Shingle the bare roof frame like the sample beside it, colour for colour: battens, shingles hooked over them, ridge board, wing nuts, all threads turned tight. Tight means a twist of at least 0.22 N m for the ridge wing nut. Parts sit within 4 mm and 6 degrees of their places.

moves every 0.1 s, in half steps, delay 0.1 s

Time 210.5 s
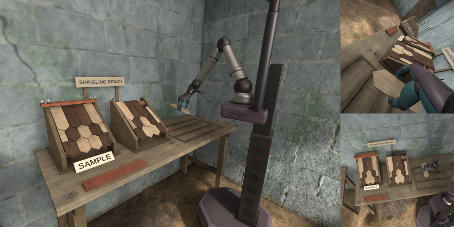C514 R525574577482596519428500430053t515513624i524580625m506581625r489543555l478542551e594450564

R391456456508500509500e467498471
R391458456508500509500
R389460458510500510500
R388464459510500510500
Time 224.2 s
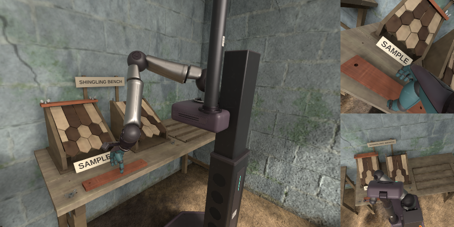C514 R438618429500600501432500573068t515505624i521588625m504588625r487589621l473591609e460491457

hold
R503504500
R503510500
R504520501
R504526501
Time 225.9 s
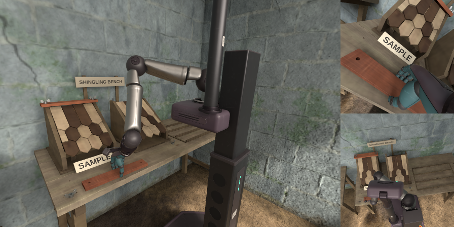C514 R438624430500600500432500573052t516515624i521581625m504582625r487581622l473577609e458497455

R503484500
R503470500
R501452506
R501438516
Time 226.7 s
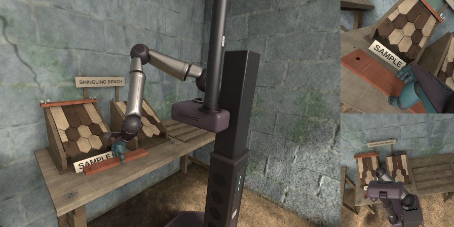C514 R437606440500600500432500573052t516515625i521581625m503581625r487581621l472576609e464479465

R491418603
R490420604500498500500
R491420606
R490422607
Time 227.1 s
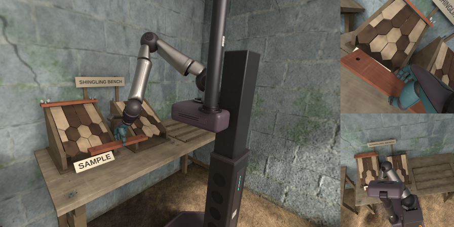C514 R434592459500600500431500573052t516514624i521581625m503581625r487581621l472576609e476463477

R490424607
R489426609500498500500
R489426609
R489426612
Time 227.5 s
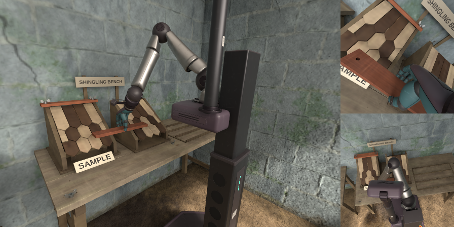C514 R432579479500600500431500572052t516514624i521581625m503581625r487581621l472576609e490450484

R488428610
R489428612
R489430612502498501500t499535490m501488498
R488430613
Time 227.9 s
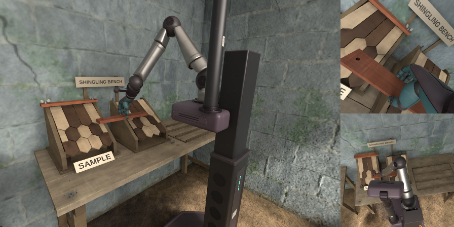C514 R430566499500600500430500572052t515514624i521581625m503581625r487581621l472576609e502443487

R488432613e549484524
R488434613
R490436614500498500500
R488438616
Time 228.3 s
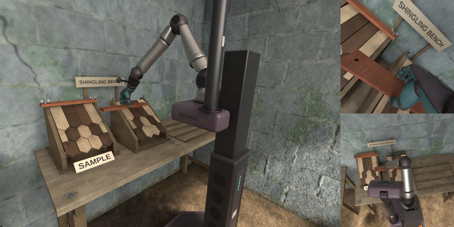C514 R427556517500600500430500572052t514514624i521581625m504581625r488582621l472576609e509440490

R488440616
R489442619502498501500
R490444620e537536570
R489450622e532544574
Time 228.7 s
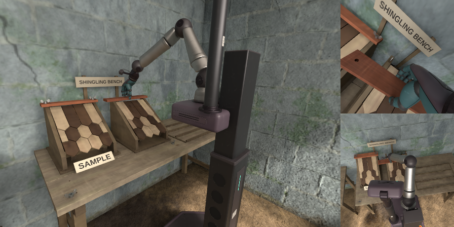C514 R425546538500600500429500571052t514514624i521581625m504581625r488582621l472576609e516443499

R488458623e522554571
R488468620t502536491i500479497r500495500e509558564
R490488604500498500500e501558556
R492506584
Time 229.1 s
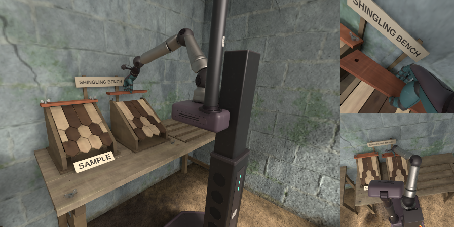C514 R422539560500600500429500570052t514514624i521581625m504581625r487582622l472576609e520452512

R495522554
R499528529
R501520508
hold
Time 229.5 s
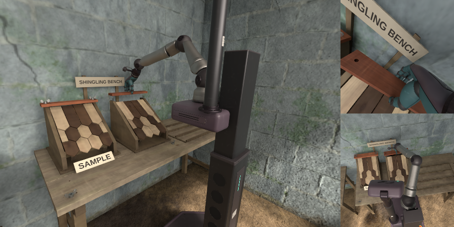C514 R421543570500600500429500570052t514514624i521581626m504581625r487582622l472576609e519459519

Rt503536490i500480496
R501498498
hold
hold
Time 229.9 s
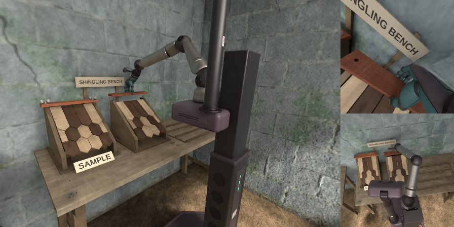C514 R421544570500600500429500570052t514514624i522580625m504581625r487582622l472576609e519460519

R501500498500502503500
R501506496500504503500
R499512494500504503500
R498516496499504502500
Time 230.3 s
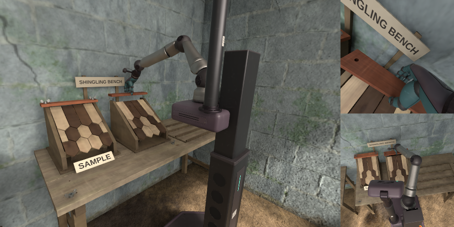C514 R421545570499600500430499571052t514514624i522580625m504581625r487582622l472576609e518460519

R498518496
R500518497
R501514498
R503508500
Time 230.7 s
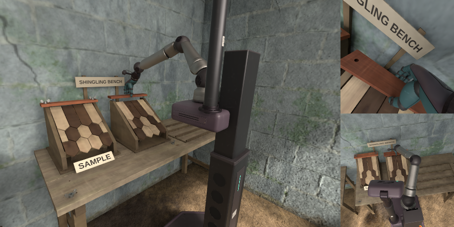C514 R420549569499600500431499572052t514514624i522580625m504581625r487582622l472576609e517461519

Rt504536490
hold
hold
R501500498
R501506498
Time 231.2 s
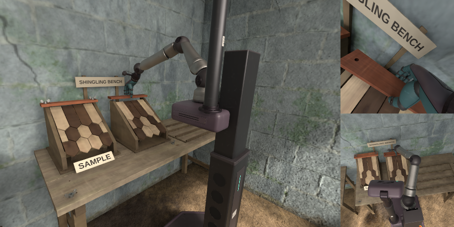C514 R420550569499600500430499572052t515514624i522581625m504581625r487581622l472576609e516461519

R501512498
R501516498
R501514498
R503512500t502528494i499485498m500491498r500496499
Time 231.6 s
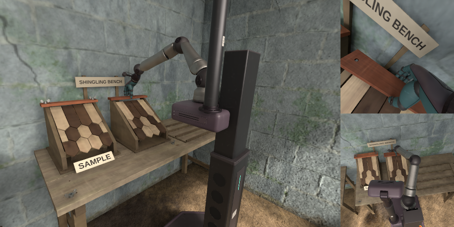C514 R420552570499600500430499572052t515514624i522581625m504581625r487581622l472576609e516462519

Rt501510499i500495500m500497500r500499500
R504504498t500499500i500501500m500501500r500501500l500501500
Rt500497500i500503500m500503500r500504500l500504500
Rt500495500i500505500m500505500r500505500l500506500
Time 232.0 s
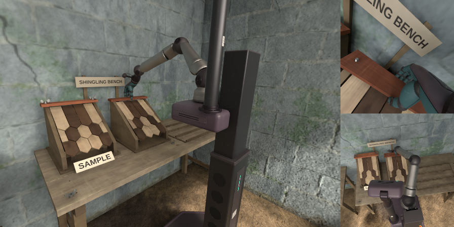C514 R420553570499600500430499572055t515512624i522582626m504582626r487582622l472577609e515462519

R501500498t500490500i500509500m500509500r500509500l501511500
Rt500493500i500507500m500506500r500504500l501508501
Rt500498500i499501500m500501500r500501500
Rl500501500
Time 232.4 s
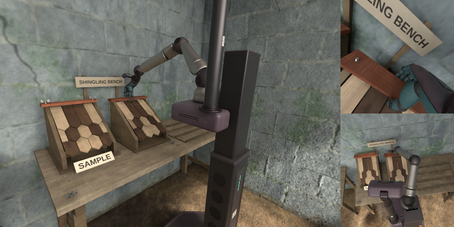C514 R420554569499600500430499572071t515504625i522590626m504590626r487590622l473588609e515462519

Rl499501500
hold
Rt500501500
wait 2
R503488500
R503476500
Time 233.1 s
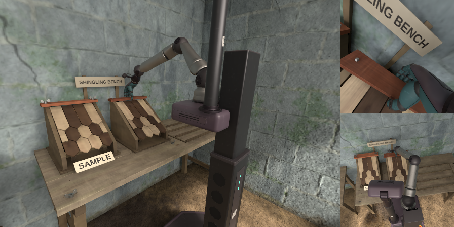C514 R420553569499600500430499572067t515506625i521588626m504588626r487588622l472589609e515462519

R503456500
R503444500
R503446500
R502460497e511492498
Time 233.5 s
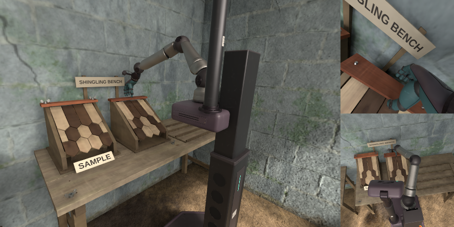C514 R420547570499600500431499572067t515506625i521588626m504588626r487588622l472589609e517460518

R501478498e506500502
Re502502501
hold
hold
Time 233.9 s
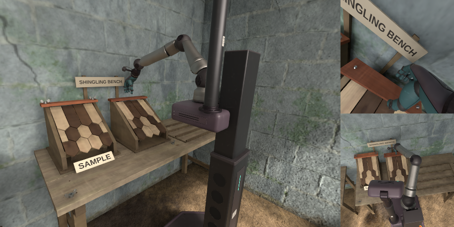C514 R420542569499600500431499572067t515506625i521588626m504588626r487588622l472589609e518459518

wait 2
Rt500496500i501505500m500502500r500493499l501499500
Rt500489500i502512500m501509500r500475491l503481501
Rt500484499i503515499m502515500r502457469l506456488
Rt500486498i502510499m502516499r503460454l507452464
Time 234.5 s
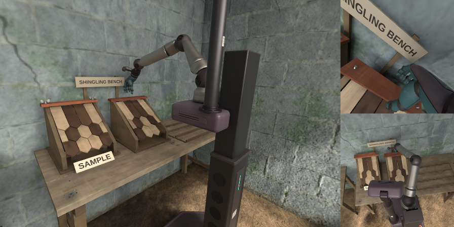C514 R420542569499600500430499572081t515499625i522596626m505593626r487571617l474578611e518459518

Ri501507498m501510499r503478456l504471452
Rl501492465
Rr500500490l500501486
Ri500501500l501500497
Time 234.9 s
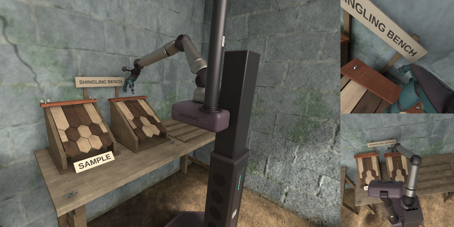C514 R420542569499600500430499572096t515488623i524606624m506606625r490540568l479538563e518459518

Rt500508502i500494502m500494501r500500498l500501496
R503490492t500518502i500483502m500487501r500500499l500501497
R502482484i500485501m500487500
R498480456t500512500i500489500m500489500
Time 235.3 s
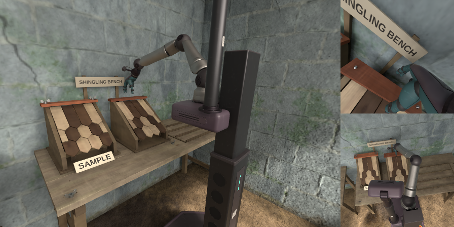C514 R420541568499600500431499572076t515503625i524592626m506595626r490540566l479539560e518458517

R494488428t500510500i500491500m500489500
R491500398t500512500i500489500m500488500e486458455
R490514383t500513500i500490500m500488500e480458450
R490524376500498500500t500510500i500489500m500488500e473462445
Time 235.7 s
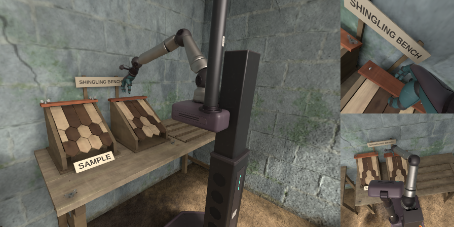C514 R419540555498600500431499572054t515514625i524582626m506583626r490540566l479539560e517452512

R490530376t500502499i500498499m500498499e467468443
R490534376500496500500t501515497i499491499m500491498r500500498l500500498e465474444
R490536376t500501499i500497499m500498499r499500500l500500499e461480446
R489538377500496500500t501517496i499489498m500490498r500500498l500500498
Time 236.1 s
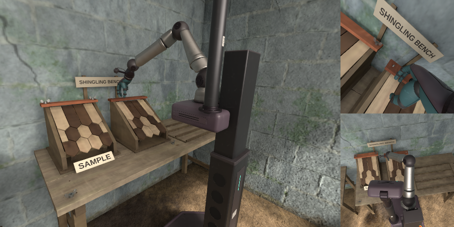C514 R416546533498600500429499571033t515525623i523573625m506574624r490540565l479539559e512446501

R491538378t499495501i501500500m500499501r500500501l500500501
R492540380500496500500t500507499i500497500m500497500r500501500l501500500
R492542380498496499500t499491502i501504501m500502501r500500501l500500501
R491544381498496499500m500502501e454510461
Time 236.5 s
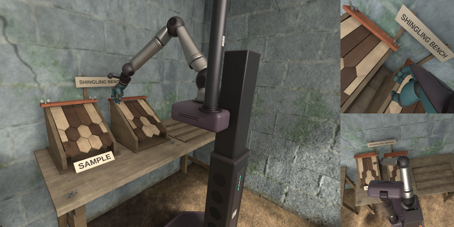C514 R414553511498600500428499569025t515529623i523569625m506570624r490540565l479539559e504443491

R490544380500496500500e452516464
R491546381500496500500
R492546380500496500500
R491546381
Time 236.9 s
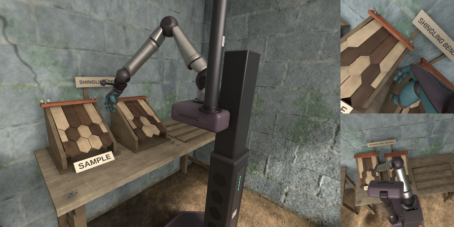C514 R412563487499600500426499567034t515523624i524571625m506572625r490540566l478539559e494446482

R491548381500496500500
R490548383500496500500
R492550384500496500500
R492550384500496500500
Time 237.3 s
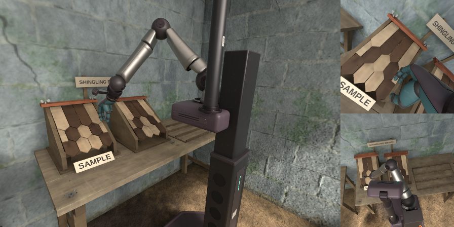C514 R409572465499600500424499565034t515522624i524571625m506572625r490540566l478539559e483452473

R492552384500496500500e443550453
R490552383500496500500
R490552383500496500500
R492554384
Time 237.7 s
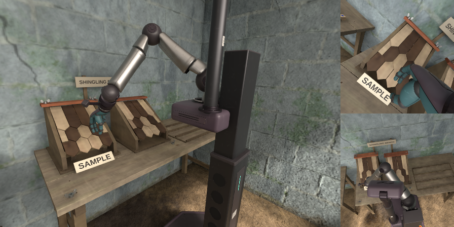C514 R407582444499600500423499564034t515522624i524571625m506572625r490540566l478539559e473461464

R493554385500496500500
R492556387
R492558387500496500500
R491560388e467578431
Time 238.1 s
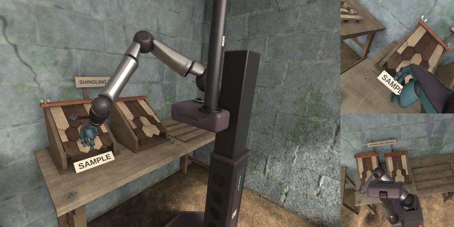C514 R405592423500600501422500562034t515522624i524571625m506572625r490540566l478539559e466473451

R492562390500496500500
R491564391
R493566392
R494570401499498502500
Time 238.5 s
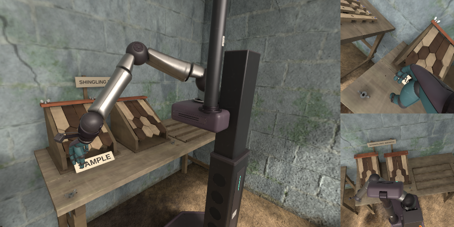C514 R403603406500600501421500561034t515522624i524571625m506572625r490540566l478539559e462484441

R495570416
R497560440
R499544464
R501524486
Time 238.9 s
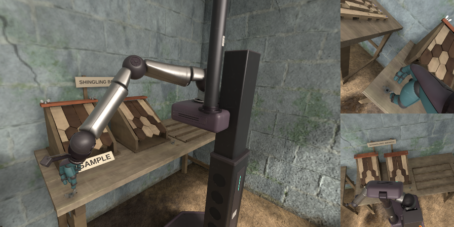C514 R402616391500600501420500560034t515522624i524571625m506572625r490540566l478539559e462501427

hold
hold
hold
R503502500
R503508500
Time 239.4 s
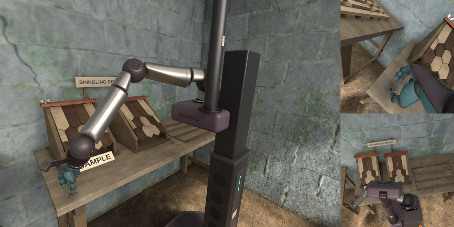C514 R402617390500600500420500560034t515522624i524571625m506572625r490540566l478539559e462502427

R503516500e498522499
R504522501e497528500
R505528504
R503526502
